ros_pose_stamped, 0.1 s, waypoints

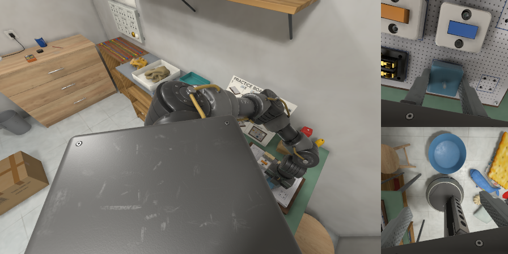R 309 -400 545, 0 0 -100, -64 -76 0, 110. L 508 232 59, 0 0 -100, 56 -83 0, 45. Base. Head 80 52. Camera 63 73 822, 11 60 -79, 98 -17 0
right_pose: {position: {x: 0.3094, y: -0.4002, z: 0.5447}, orientation: {x: -0.939, y: 0.343, z: 0.002, w: 0.000}}
right_gripper: {position: 0.1100}
left_pose: {position: {x: 0.5084, y: 0.2320, z: 0.0585}, orientation: {x: -0.956, y: -0.292, z: 0.000, w: 0.001}}
left_gripper: {position: 0.0448}
base: {forward: 0.0000, left: 0.0000, turn_left: 0.000}
head: {pan: 1.395, tilt: 0.911}

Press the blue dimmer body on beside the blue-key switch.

right_pose: {position: {x: 0.3102, y: -0.3996, z: 0.5443}, orientation: {x: -0.941, y: 0.339, z: -0.001, w: 0.001}}
left_pose: {position: {x: 0.5084, y: 0.2322, z: 0.0558}, orientation: {x: -0.956, y: -0.292, z: -0.001, w: 0.001}}
left_gripper: {position: 0.0349}
head: {pan: 1.392, tilt: 0.909}
